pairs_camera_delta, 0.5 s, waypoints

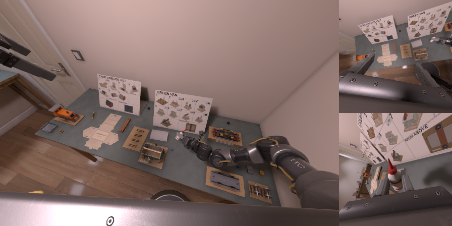R 72 148 783, -58 -33 75, 70 28 66, 29. L -353 -133 297, 8 16 98, 76 62 -16, 110. Base. Camera 806, 0 -65 -76

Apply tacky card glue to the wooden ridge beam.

R: position x=+95 y=+22 z=+54 rotation rx=+26.1 ry=+18.8 rz=-31.1 grip=-3 | L: position x=+0 y=+0 z=+0
